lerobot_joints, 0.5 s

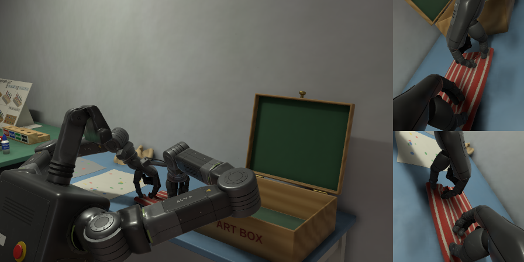R joints -46 139 86 117 89 -62 39, 524 -56 35, -6 0 -100, 74 67 -4, 19, tips 15 29 125, 24 63 125, 6 64 126, -10 40 66, -22 39 60. L joints 117 42 -73 117 -97 76 -145, 524 72 36, -7 0 -100, -74 67 5, 21, tips 15 -29 125, 24 -64 126, 6 -65 125, -10 -41 66, -21 -39 59. Torso joints 53. Base. Camera -420 -942 615, 75 62 -25, 63 -77 -1
{"right_j1.pos": -46.1, "right_j2.pos": 138.8, "right_j3.pos": 85.7, "right_j4.pos": 116.6, "right_j5.pos": 88.7, "right_j6.pos": -61.9, "right_j7.pos": 38.6, "right_grip.pos": 20, "right_thumb_x.pos": 15.1, "right_thumb_y.pos": 29.4, "right_thumb_z.pos": 124.6, "right_index_x.pos": 23.5, "right_index_y.pos": 63.3, "right_index_z.pos": 124.9, "right_middle_x.pos": 6.4, "right_middle_y.pos": 64.2, "right_middle_z.pos": 125.5, "right_ring_x.pos": -9.9, "right_ring_y.pos": 40.0, "right_ring_z.pos": 66.3, "right_little_x.pos": -21.5, "right_little_y.pos": 39.0, "right_little_z.pos": 59.9, "left_j1.pos": 116.6, "left_j2.pos": 42.4, "left_j3.pos": -73.5, "left_j4.pos": 116.7, "left_j5.pos": -96.6, "left_j6.pos": 75.6, "left_j7.pos": -145.3, "left_grip.pos": 22, "left_thumb_x.pos": 14.6, "left_thumb_y.pos": -28.8, "left_thumb_z.pos": 124.7, "left_index_x.pos": 24.1, "left_index_y.pos": -64.4, "left_index_z.pos": 126.0, "left_middle_x.pos": 6.2, "left_middle_y.pos": -64.7, "left_middle_z.pos": 125.4, "left_ring_x.pos": -9.9, "left_ring_y.pos": -40.6, "left_ring_z.pos": 65.8, "left_little_x.pos": -21.2, "left_little_y.pos": -38.7, "left_little_z.pos": 59.4, "t1.pos": 53.5, "forward.pos": 0.0, "left.pos": 0.0, "turn_left.pos": 0.0}

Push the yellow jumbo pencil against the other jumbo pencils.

{"right_j1.pos": -45.8, "right_j2.pos": 138.6, "right_j3.pos": 85.6, "right_j4.pos": 117.5, "right_j5.pos": 88.6, "right_j6.pos": -61.9, "right_j7.pos": 39.3, "right_grip.pos": 20, "right_thumb_x.pos": 15.2, "right_thumb_y.pos": 28.7, "right_thumb_z.pos": 124.5, "right_index_x.pos": 23.5, "right_index_y.pos": 64.4, "right_index_z.pos": 124.9, "right_middle_x.pos": 6.4, "right_middle_y.pos": 64.1, "right_middle_z.pos": 125.6, "right_ring_x.pos": -9.9, "right_ring_y.pos": 40.0, "right_ring_z.pos": 66.4, "right_little_x.pos": -21.3, "right_little_y.pos": 39.1, "right_little_z.pos": 60.0, "left_j1.pos": 116.6, "left_j2.pos": 42.7, "left_j3.pos": -73.3, "left_j4.pos": 117.8, "left_j5.pos": -96.6, "left_j6.pos": 75.8, "left_j7.pos": -144.5, "left_grip.pos": 22, "left_thumb_x.pos": 14.6, "left_thumb_y.pos": -29.0, "left_thumb_z.pos": 124.7, "left_index_x.pos": 23.2, "left_index_y.pos": -63.9, "left_index_z.pos": 124.8, "left_middle_x.pos": 6.3, "left_middle_y.pos": -64.9, "left_middle_z.pos": 125.2, "left_ring_x.pos": -9.9, "left_ring_y.pos": -40.6, "left_ring_z.pos": 66.0, "left_little_x.pos": -20.9, "left_little_y.pos": -38.7, "left_little_z.pos": 59.4, "t1.pos": 53.5, "forward.pos": 0.0, "left.pos": 0.1, "turn_left.pos": 0.0}
